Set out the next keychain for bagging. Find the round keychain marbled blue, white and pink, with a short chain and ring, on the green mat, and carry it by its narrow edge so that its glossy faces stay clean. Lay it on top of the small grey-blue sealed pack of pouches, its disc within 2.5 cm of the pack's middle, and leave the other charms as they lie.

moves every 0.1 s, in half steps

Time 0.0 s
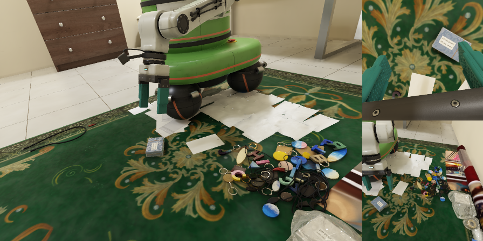C530 R473571391481594471435510575094e547495461

R500502500500500500478
R510502496500498500500e494496512
R526504489500494500500e493492522
R547506480500488500500e499492526
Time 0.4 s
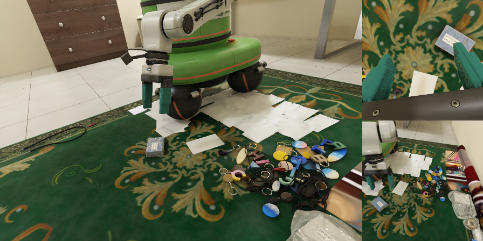C530 R476571390482594471432510573077e546494463

R569510474500482502500e507494526
R585512469500478502500e519496523
R597514469500476502500e525496521
R603516471502476504500e525496521
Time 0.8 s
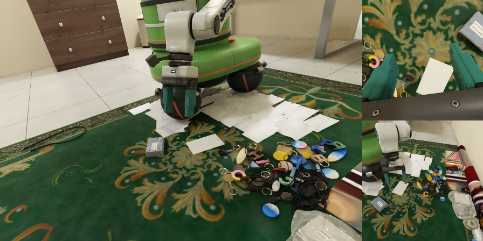C530 R495573383485594469421508561072e549493468

R603518477502476506500e523496521
R603518481500474506500e521494521
R605520483500474504500e515494520
R606522487500474504500e519496515
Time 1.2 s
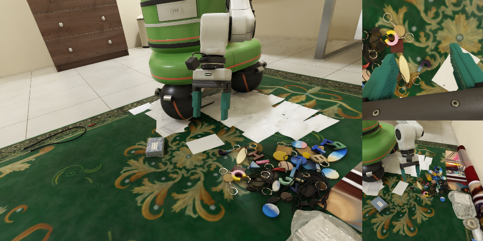C530 R518577379487593467411504546072e554493472

R606524491500474506500e518496513
R604526497500474506500e512494514
R604528499500474504500e506494512
R604530503498472504500e504496510
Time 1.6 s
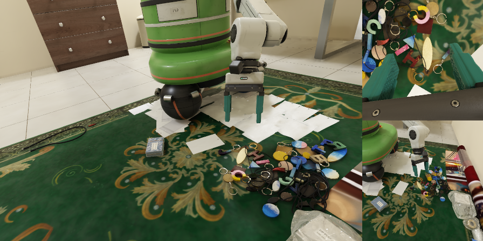C530 R540582379490593465404500528072e557492474

R604534507498470504500e504498508
R604536511500468502500e502500502
R602538511500468500500e500502496
R599542515500466498500e498502492
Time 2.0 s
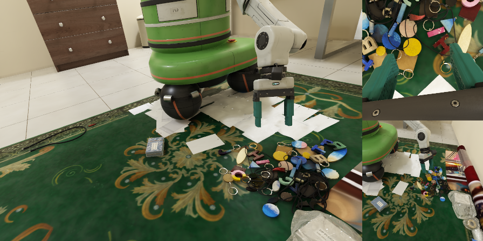C530 R562589381497593463400498504072e558492474

R595546519500464498500e492504488
R585548519500464500500e477508479
R573548518500466500500e477510475
R558544514500470498500
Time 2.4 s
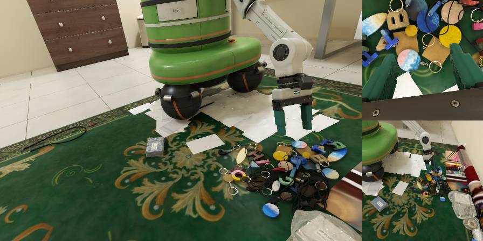C530 R579599385506593463402498479072e555494469

R542538511500476498500
R528530509500484500500
R520526505
R512518504
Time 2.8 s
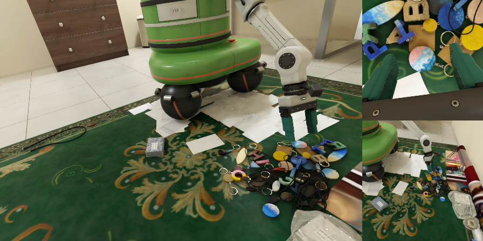C530 R585605386510593464405498470072e555495465

hold
hold
hold
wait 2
R500506498
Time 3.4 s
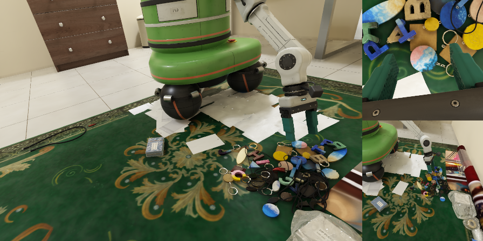C530 R585605387510593464405499470072e556495465

hold
R500504500
hold
hold
R500504500500500500484
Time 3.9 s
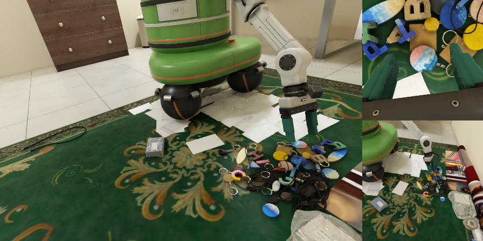C530 R585606387510593464405499470072e556495464

R500508498
R500510496
R500512496
R502514498
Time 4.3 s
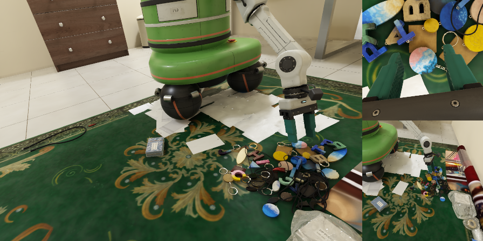C530 R585607386510593464405498470056e556496463

R502514500500500498500
R500514498
R500514498
R500512498
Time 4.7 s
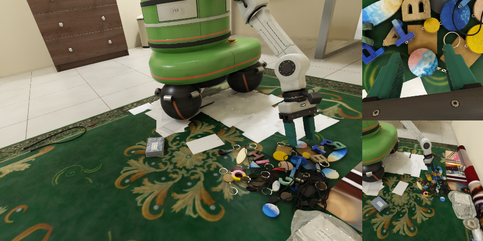C530 R585610386511593464405499470056e557496461

R500514500
R500514500
R500512500
R500510500
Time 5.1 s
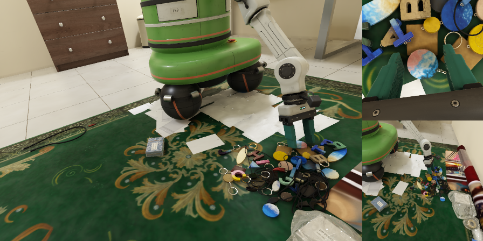C530 R585612386511593464405499470056e558497459

R500508500
R500508500
R502508500
R502506500
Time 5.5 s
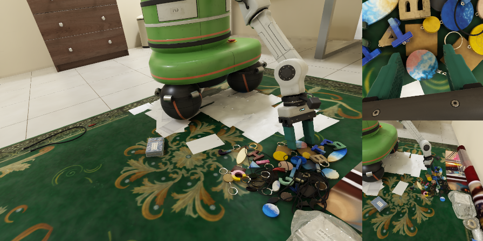C530 R585613385511593464405499470056e559497458

R500502500
hold
hold
hold
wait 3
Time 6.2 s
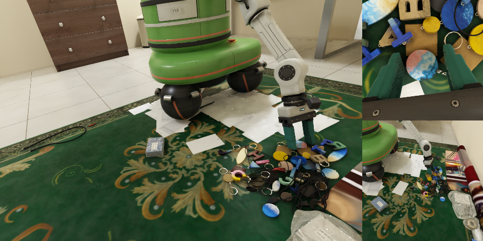C530 R585613385511593464405499470056e559497458

R502502500498500500484
hold
R500504502500500500500
hold
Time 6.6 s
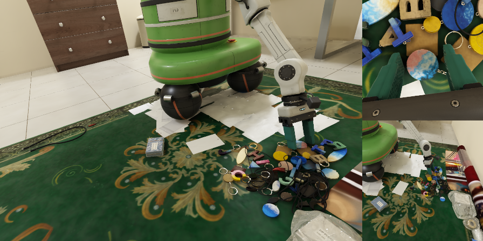C530 R585613386511593464405499470053e559497459

R500502500
hold
hold
hold
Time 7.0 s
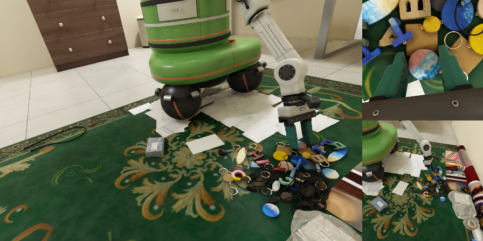C530 R585613386511593464405499470044e559497459

R500504500500500500496
hold
hold
hold
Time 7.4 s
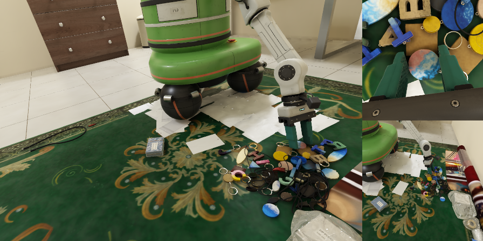C530 R585613386511593464405499470044e559497458

hold
R500484500
R494464498500502500500
R478446495500510500500
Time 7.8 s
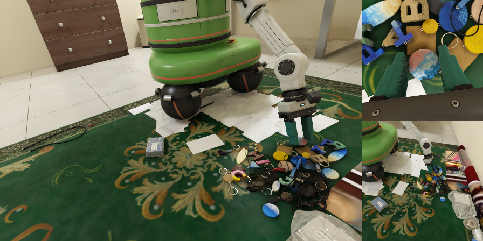C530 R584608385510593464404499471044e557496461

R460438493500518500500
R444442492500526500500
R432454490498534500500e501486540
R426466490498538500500e511488532
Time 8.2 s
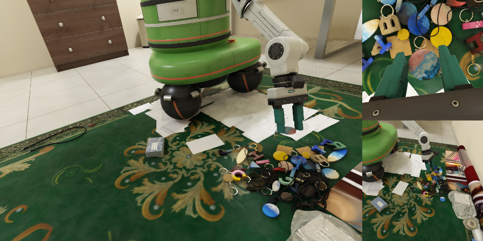C530 R572596383503592462400500491044e553493470

R422476493500538500500e513492524
R422482495500538500500
R420488497500540502500
R418490499498540502500
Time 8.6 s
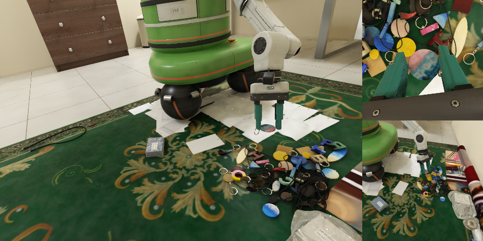C530 R557592382493592462401500517044e556492474

R418494501498538500500
R414496503500538500500
R412496505500538502500e518502493
R410498509500538502500e520504491
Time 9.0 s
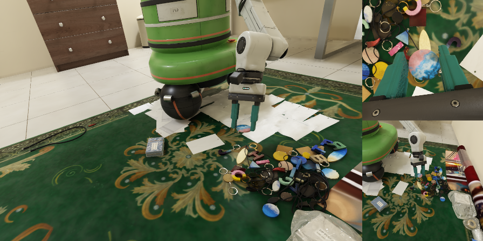C530 R536590383481592466412500547044e559492473

R408502511498538500500
R406504513498538500500
R407504517500538502500
R405506521500538502500
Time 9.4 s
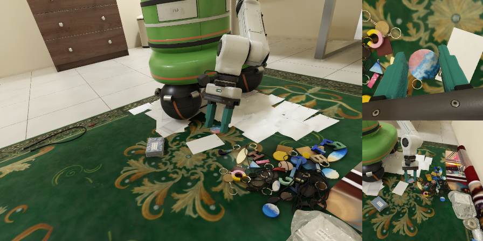C530 R516591386472592471428500569044e560494470

R401508523500538502500
R401510529500538500500e505512464
R399512531500538500500e505512458
R397514537500538502500e498512452
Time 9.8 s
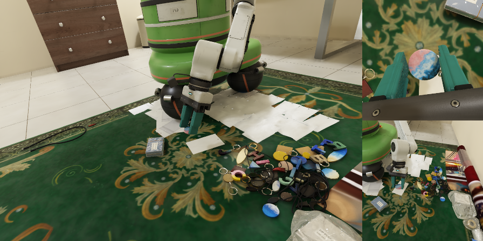C530 R495593393465592480450500587044e561496462

R399518539500538502500
R403520539500534502500
R409520537500530502500
R423520533500526502500
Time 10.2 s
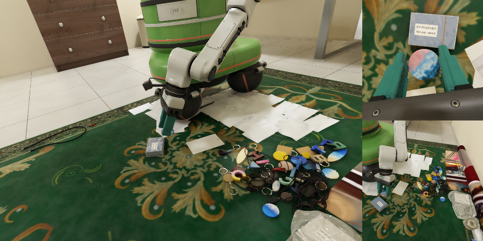C530 R477596400461591488470500596044e558499448

R439520526500520502500
R457518517500512502500
R472514511502506502500
R484508505
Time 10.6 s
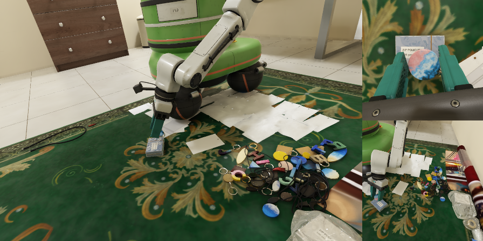C530 R467599404459591492481500598044e555499436

R494504502500502500500
hold
hold
R500504498
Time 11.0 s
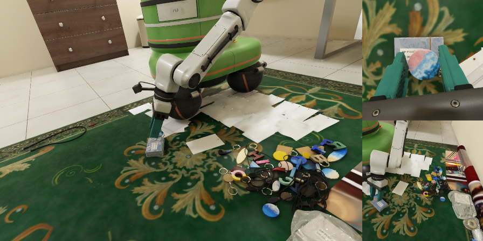C530 R466599404459591492482500598044e554499434

R498506496
R496510496
R494510496
R494510496
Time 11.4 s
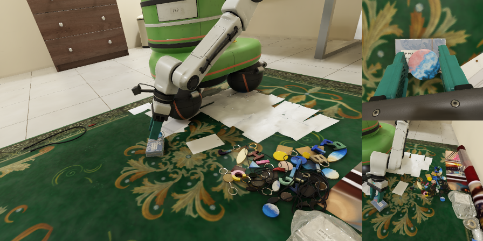C530 R466601404459591492481500598044e553499432

R494510496
R494510494
R496512496
R496512496
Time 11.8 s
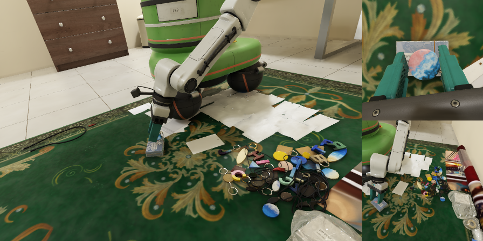C530 R465602403459591492481500598044e552498427

R496512496
R494510494
R494510494
R496512496
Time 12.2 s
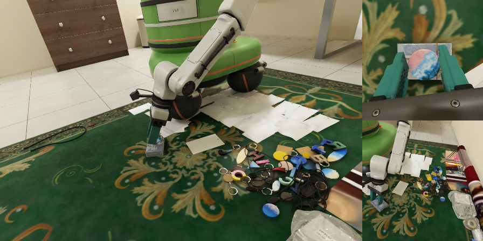C530 R464604402459591492481500598044e549497423

R496512496
R496512496
R496510494
R498512496
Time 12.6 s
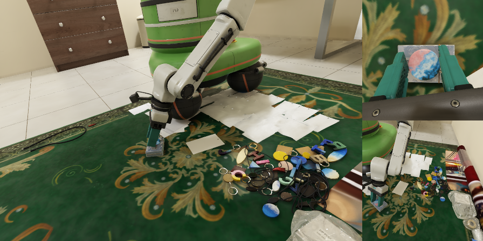C530 R463606401459591492481500598044e547497420

R498512496
R500512498
R500510500
R498508500
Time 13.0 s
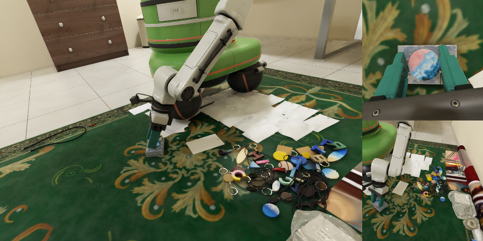C530 R463608401459591492481500598044e545496418

R498508500
R498510500
hold
R500504500
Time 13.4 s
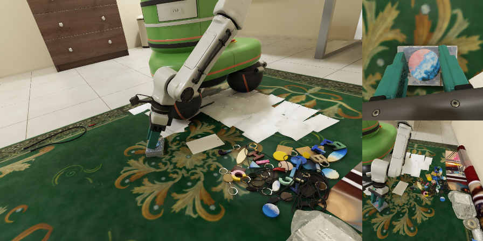C530 R463608400459591492481500598044e543495417

hold
hold
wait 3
R500504500500498500514
hold
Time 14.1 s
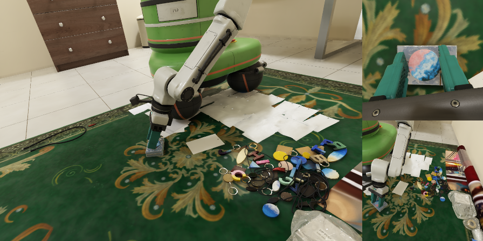C530 R463608401459591492481500598044e544495417

hold
hold
hold
hold
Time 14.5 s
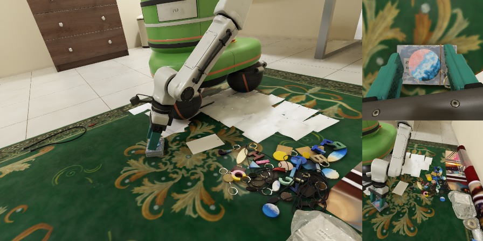C530 R463608401459591492481500598058e544496417

R498498500
R500484500
R502468500
R506446502
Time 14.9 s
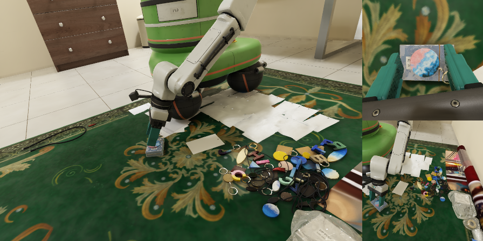C530 R464602401459591492481500598058e549497422

R512430502
R518426501500500500500
R522434501
R520452503
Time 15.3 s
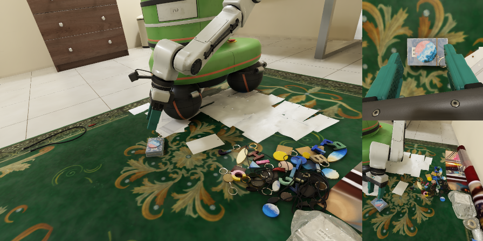C530 R467587401459591492481500598058e556499443

R514472504
R506488502
hold
hold
hold
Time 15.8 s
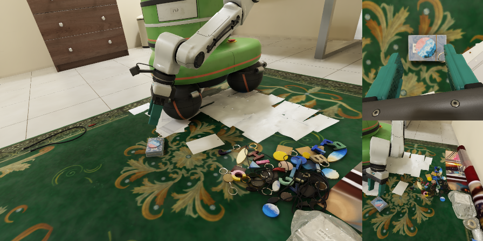C530 R469584402459591492481500598058e557499449

hold
hold
hold
hold
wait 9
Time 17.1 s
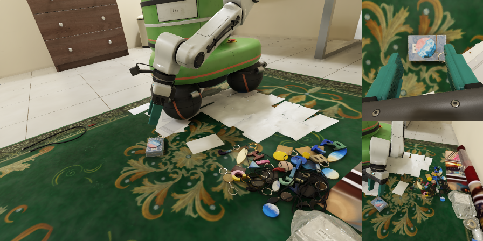C530 R469584402459591492481500598058e557499448

done
